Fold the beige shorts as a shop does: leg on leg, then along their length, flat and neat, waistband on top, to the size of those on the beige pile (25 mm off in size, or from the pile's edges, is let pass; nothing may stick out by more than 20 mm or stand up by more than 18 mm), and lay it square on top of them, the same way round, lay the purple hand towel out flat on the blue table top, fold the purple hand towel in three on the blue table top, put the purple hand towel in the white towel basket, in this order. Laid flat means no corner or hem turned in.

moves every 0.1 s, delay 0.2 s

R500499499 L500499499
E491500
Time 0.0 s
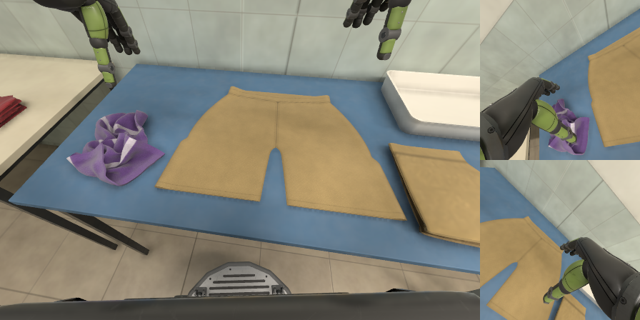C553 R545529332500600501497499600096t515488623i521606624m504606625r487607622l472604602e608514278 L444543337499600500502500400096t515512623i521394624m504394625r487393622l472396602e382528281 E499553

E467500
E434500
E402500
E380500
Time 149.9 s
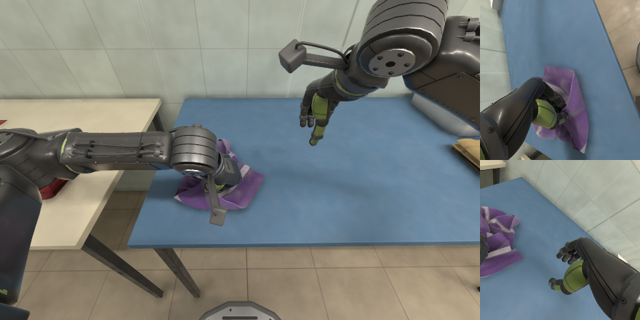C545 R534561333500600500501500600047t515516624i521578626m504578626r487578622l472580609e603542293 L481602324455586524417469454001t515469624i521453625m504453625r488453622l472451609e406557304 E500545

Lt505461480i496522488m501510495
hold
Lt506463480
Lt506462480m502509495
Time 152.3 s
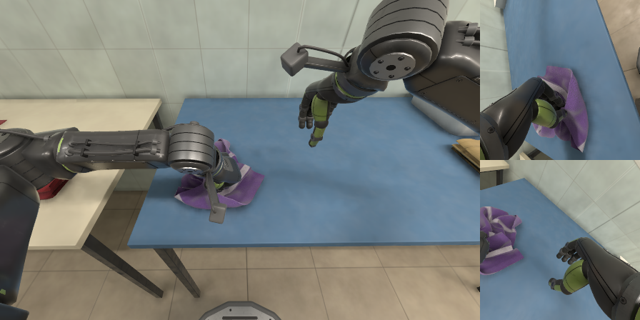C545 R533562333499600500496500600047t515516624i521578626m504578626r487578622l472580609e604544292 L480600324458588521417472451000t515464623i522452625m504455624r488453622l472451609e403556303 E500545

R493516501500489503500 L494480499497489490500
R492516501499489504500 L493481500497489490500
R492516501499489503500 L493482501497489489500
R492517501500489502500 L492482501497489489500
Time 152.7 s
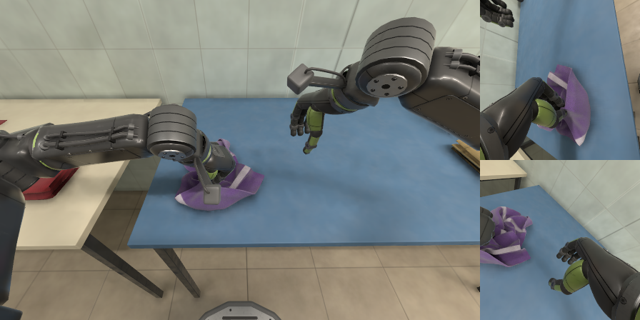C545 R530569334494600499480500598047t515516624i521578626m504578626r487578622l472580609e607551290 L479593324469594511422482440000t515463623i522452625m504455624r488453622l472451609e398555300 E500545

R491517501500489502500 L491483500498489490500
R491517501499489502500 L490484500498488490500
R491517501499489502500 L490485501497488490500
R490517501499489502500 L490485502497489490500
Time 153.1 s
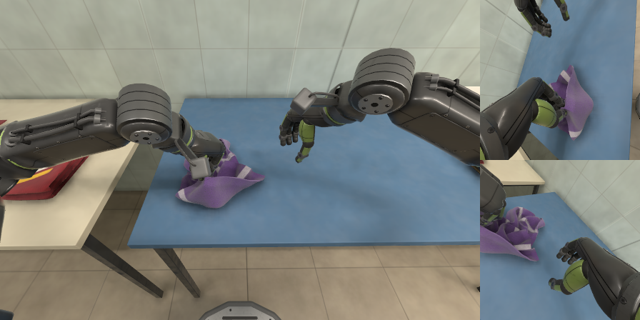C545 R527577335492600497464500593047t515516624i521578626m504578626r487578622l472580609e608556289 L476585324484599503432491428000t515463623i522452625m504455624r488453622l472451609e392555295 E500545

R490516500499489502500 L489486502498490490500
R491514500500491502500 L489488501498490491500
R493512500500493501500 L491490500498492493500
R494509500500494501500 L494492501499494494500
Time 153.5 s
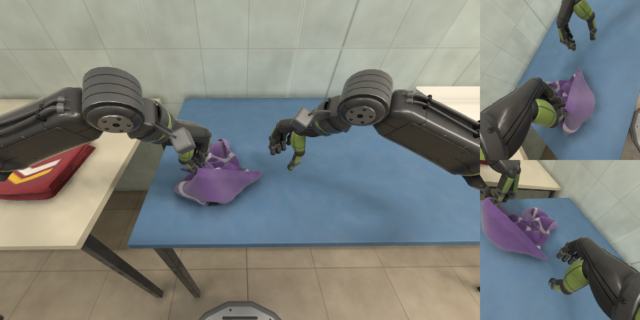C545 R522585336490599493449500586047t515516624i521578626m504578626r487578622l472580609e607561289 L472580325499600498444497417000t515463623i522452625m504455624r488453622l472451609e386555290 E500545

R496506500500496501500 L496495501499496496500
R498503499500498501500 L497497500500498498500
L498498500500499499500
R500499499 L500498499
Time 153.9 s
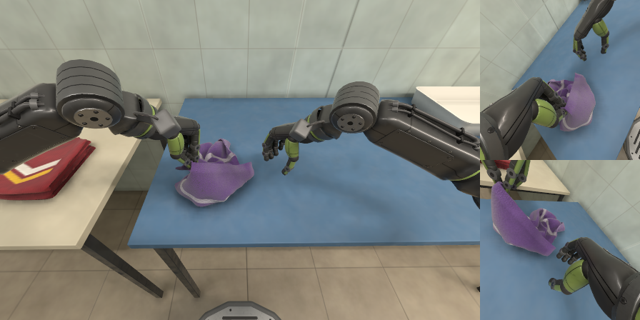C545 R520589336489599492442500582047t515516624i521578626m504578626r487578622l472580609e607563290 L470577325507600496450500413000t515463623i522452625m504455624r488453622l472451609e383555287 E500545

R500499499500500500500
L500499499
hold
hold
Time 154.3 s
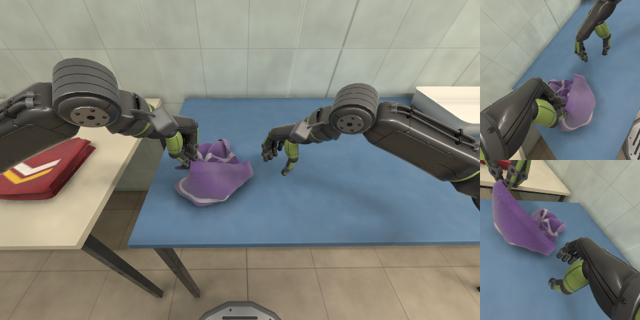C545 R520589336489599492442500581047t515516624i521578626m504578626r487578622l472580609e607564290 L470577325508600496451500413000t515463623i522452625m504455624r488453622l472451609e383555287 E500545

hold
R499499501
R497499502499499500500
R493499504498499500500
R490499507498499500500
R487499510497499500500
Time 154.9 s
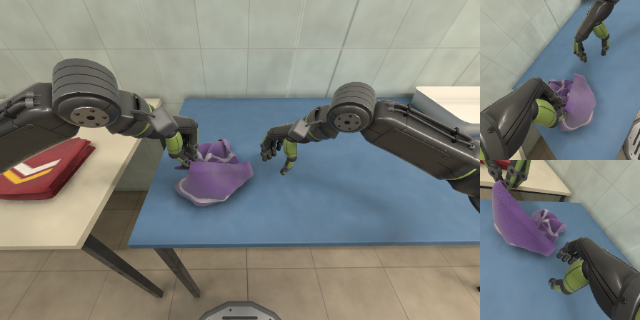C545 R518589337489599490441501581047t515516624i521578626m504578626r487578622l472580609e605564291 L469577325507600496451500413000t515463623i522452625m504455624r488453622l472451609e383555287 E500545

R485499511496499501500
R484499512496499501500e483495514
R484499512496499500500e483497513
R484500511496499500500e481499513
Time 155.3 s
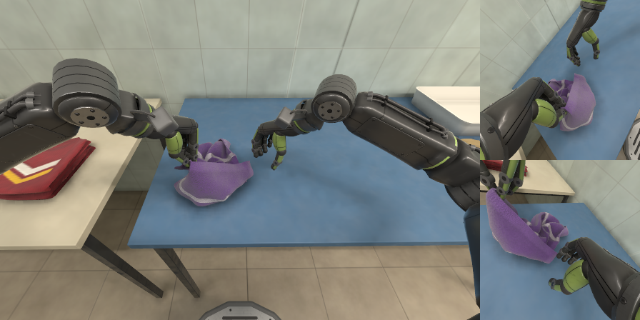C545 R512589342488598484440505580047t515516624i521578626m504578626r487578622l472580609e598563297 L470577325507600496451500413000t515463623i522452625m504455624r488453622l472451609e383555287 E500545

R485503511496499500500
R486507512496499500500
R486511511496500500500
R489513507497500500500
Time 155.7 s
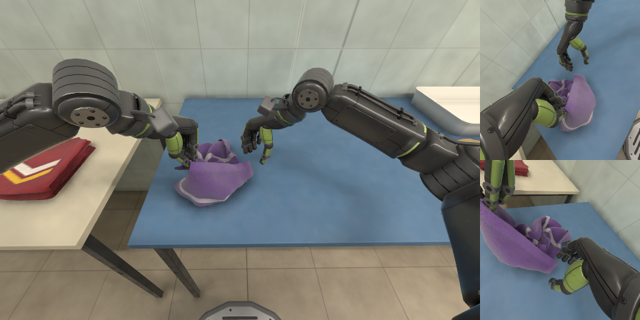C545 R505591347489597477438511578047t515516624i521578626m504578626r487578622l472580609e590563302 L470577325508600496451500413000t515463623i522452625m504455624r488453622l472451609e383555287 E500545

R493514502498500501500
R496516498499500501500
R498517496
R498515494500500500500
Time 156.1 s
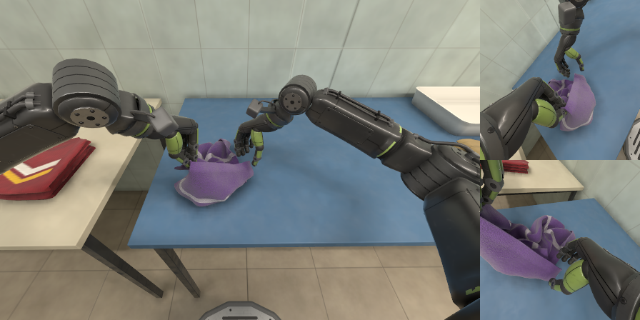C545 R502598349488596474438514577047t515516624i521578626m504578626r487578622l472580609e586566304 L470577325508600496451500413000t515463623i522452625m504455624r488453622l472451609e383555287 E500545

R499513494
R500509495
R501504497
R501501498
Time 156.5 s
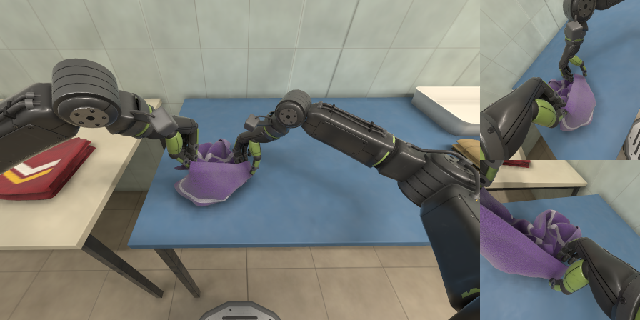C545 R501604347488596473438514577047t515516624i521578626m504578626r487578622l472580609e586570303 L470577325508600496451500413000t515463623i522452625m504455624r488453622l472451609e383555287 E500545

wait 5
R501499499
hold
hold
hold
Rt500506500i500494500m500494500r500495500l501496500
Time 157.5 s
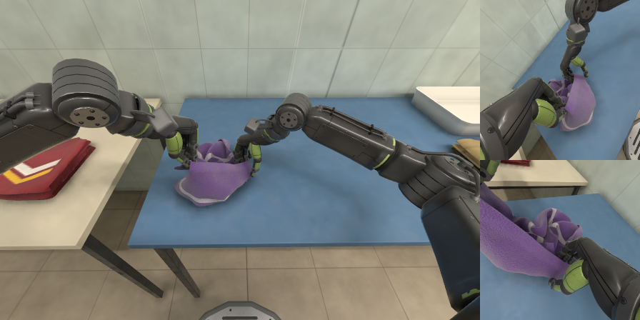C545 R501604347488596473438514577047t515516624i521578626m504578626r487578622l472580609e587570303 L470577325508600496451500413000t515463623i522452625m504455624r488453622l472451609e383555287 E500545

hold
Rt500506500i500494500m500494500r500495500l500496500
Rt500505500i500494500m500494500r500495500l500496500
Rt500504500i500494500m500494500r500495500l500496500
Rt500504500i500494500m500494500r500495500l500496500
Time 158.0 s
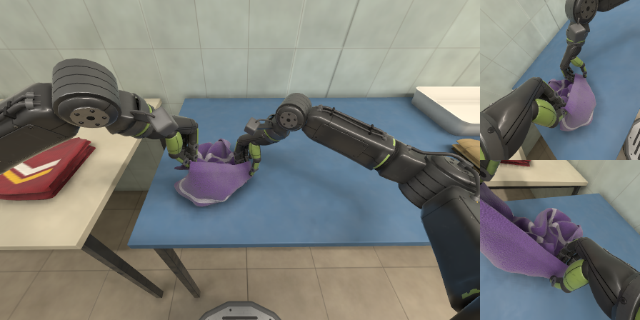C545 R501604347488596473438514577033t515523625i521571626m504571626r487572622l472575609e587570303 L470577325508600496451500413000t515463623i522452625m504455624r488453622l472451609e383555287 E500545

Rt500504500i500494500m500494500r500495500l500496500
Rt500505500i500494500m500494500r500495500l500495500
Rt500505500i500493500m500494500r500495500l500495500
Rt500505500i500493500m500494500r500495500l500495500
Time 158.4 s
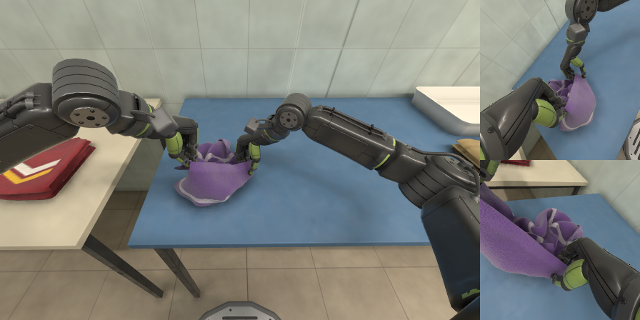C545 R501604347488596473438514577020t515528625i521563626m504563626r487566622l472570610e587570303 L470577325508600496451500413000t515463623i522452625m504455624r488453622l472451609e383555287 E500545

Rt500505500i500493500m500494500r500495500l500494500
Rt499505500i500493500m500494500r500494500l500494500
Rt499505499i500493499m500494499r500494500l500494500
Rt500506499i500492498m500494499r500494500l500494500
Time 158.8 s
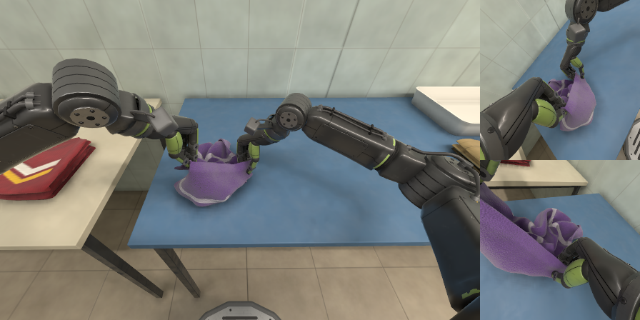C545 R501604347488596473438514577007t515533625i521555626m504555626r487559622l472562610e587570303 L470577325508600496451500413000t515463623i522452625m504455624r488453622l472451609e383555287 E500545

Rt500506500m500494500r500494500l500494500
Rt500501500m500495500r500494500l500494500
Rt501510497i498493498m500497498r500493500l501492500
Rt503528489i497484493m501492495
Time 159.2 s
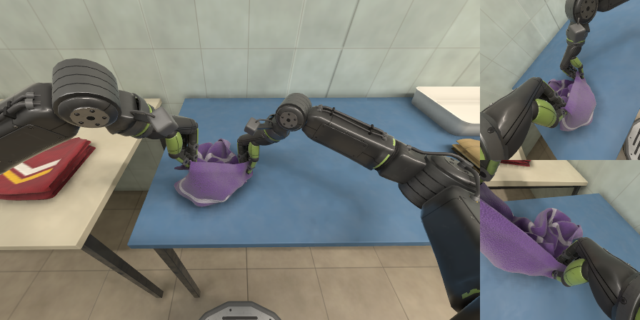C545 R501604347488596473438514577003t515533626i522552626m504550627r487552622l472555610e587570303 L470577325508600496451500413000t515463623i522452625m504455624r488453622l472451609e383555287 E500545

Rt505541479i497477489m501489493
Rt506544476i498475487m501488493
hold
hold
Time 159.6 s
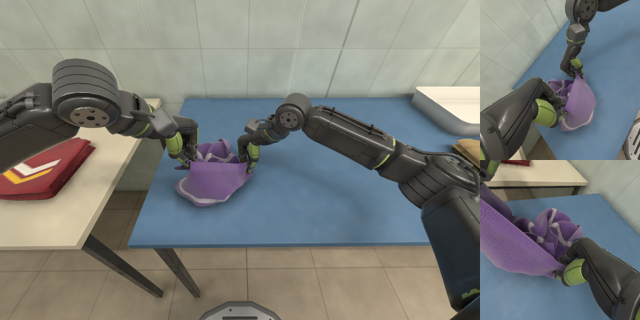C545 R501604347488596473438514577000t514537624i520551626m503549625r487547622l473549610e587570303 L470577325508600496451500413000t515462623i522452625m504455624r488453622l472451609e383555287 E500545

Rt506541477
Rm500487493
hold
hold
hold
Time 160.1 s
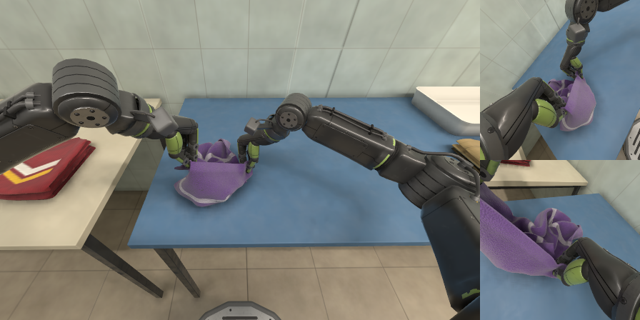C545 R501604347488596473438514577000t515537624i521551626m504550626r487547622l473549610e587570303 L470577325508600496451500413000t515462623i522452625m504455624r488453622l472451609e383555287 E500545

hold
Ri497474487
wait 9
R502497499 L501498500500499500500
R503495498501501500500 L500496501501499499500
R504492498502502501500 L500495502501498499500
R505490497502502501500 L500494503501498499500
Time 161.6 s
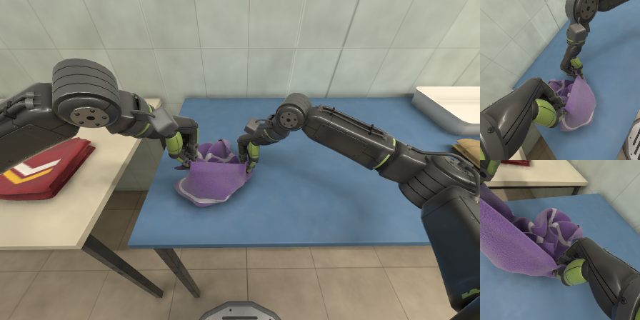C545 R502604347488596474438514578000t515537624i521551626m504549626r487547622l473549610e587570302 L470576326508600496451500413000t515462623i522452625m504455624r488453622l472451609e383555287 E500545

R507488497502503501500 L500491504502497498500
R509486497503504501500 L499489506503497498500
R510482497504505501500 L499487507503496498500
R511478496504505502500 L499485509503495497500
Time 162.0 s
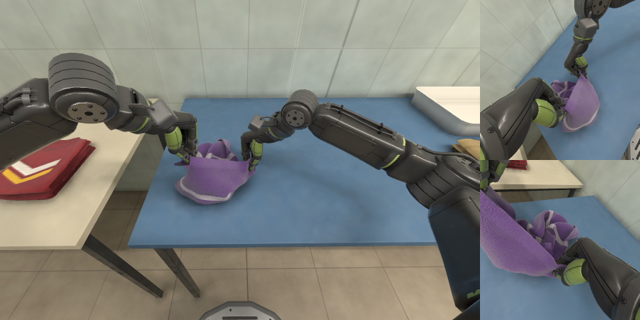C545 R504600346486596477442510581000t515537624i521551626m504549626r487547622l473549610e591568301 L469574328510599499455504411000t515462623i522452625m504455624r488453622l472451609e383554287 E500545

R512475496505506502500e514489493 L499483510504494496500
R513473496505507502500e515488492 L499481511504493496500
R513470496506508502500e514488492 L499478511505493496500
R513467497507509503500e513488492 L499476512507494496500
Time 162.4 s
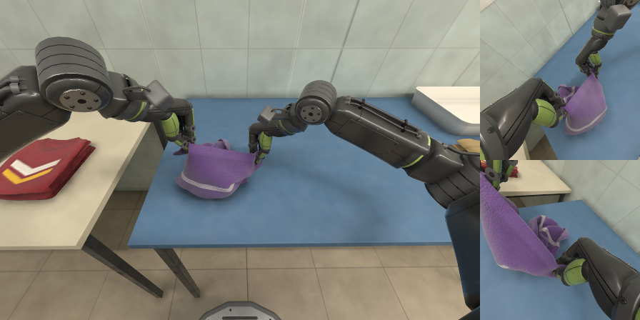C545 R509590345482597486449503586000t515537624i521551626m504549626r487547622l473549610e597564298 L469567332515599505462510408000t515462623i522452625m504455624r488453622l472451609e384552288 E500545

R512466497507509503500e511486493 L500475512508494497500
R510465498507508502500 L501475512508494498500
R508465499508507501500 L501474512508494498500
R507464500509507501500 L501473511508494497500
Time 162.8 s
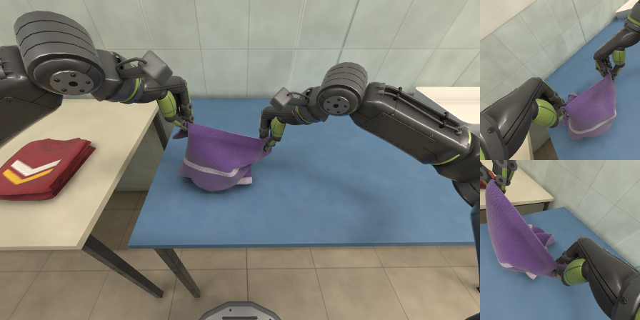C545 R514577344476597499461492592000t515537624i521551626m504550626r487547622l473549610e602558295 L469557339519597516472521406000t515462623i522452625m504455624r488453622l472451609e385549289 E500545

R507464501510506501500 L502473510508495497500e505488503
R506464502510506501500 L502473510508495498500
R506464503509507501500 L502473511508494498500
R505463505509507501500 L502472511508494497500
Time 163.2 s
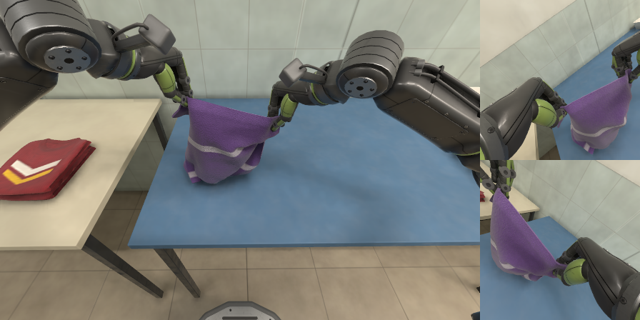C545 R517561345475596515471478593000t515538624i521551626m504550626r487547622l473549610e603552294 L470546344521593529481533408000t516462623i522452625m504455624r488453622l472451609e388544291 E500545

R504463506509506501500e497483501 L501472510508495497500
R503464505509506501500e498482500 L500471510508495498500
R503463505510507502500 L500471510508496499500
R502463506510507502500 L500471510509497499500
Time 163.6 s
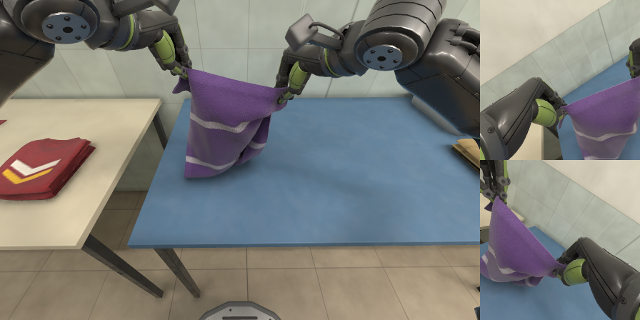C545 R519544349476592530480465592000t515538624i521551626m504550626r487547622l473549610e601544294 L470533350522588541490544411000t516462623i522452625m504455624r488453622l472451609e392539293 E500545

R501463506510505501500 L500471510509498499500
R500463507510504501500 L500471510508498499500
R500463507510503501500 L500471510508498500500
R499464508510503500500 L500470509509498500500
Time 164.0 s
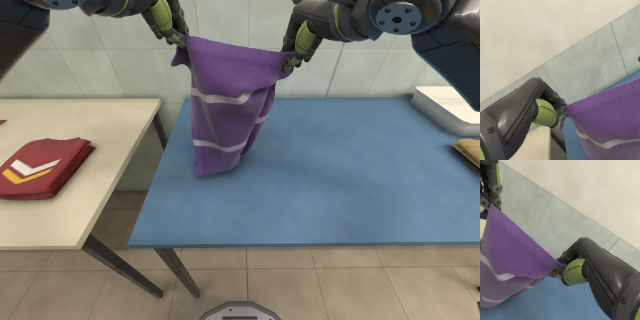C545 R520528352477586545489451587000t515538624i521551626m504550626r487547622l473549610e598538296 L470520355521582553494555417000t516462623i522452625m504455624r488453622l472451609e395535295 E500545

R500463509510502500500 L500470509509498499500e505489500
R499463510510502501500 L500469509508499499500
R500463511510502501500e492487501 L499469509508499500500
R499464512510502501500e491486501 L499469509508498500500
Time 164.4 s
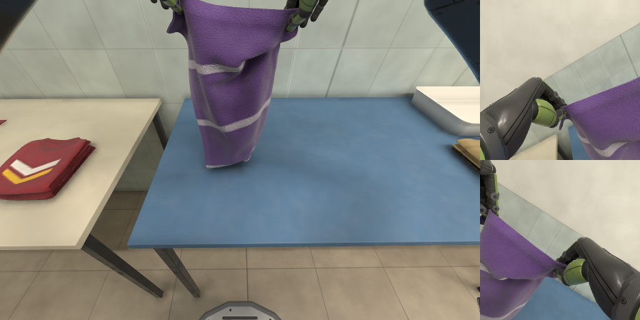C545 R520512357479579558493439579000t515538624i521551626m504550626r487547622l473549610e594532297 L470507361520575563497565424000t516462623i522452625m504455624r488453622l472451609e398531295 E500545

R500466511509502501500 L500472509508498500500
R500469511509502500500 L500473508508498500500
R500471510508502500500 L500475507507499499500
R499474509507501501500 L500477506506499499500
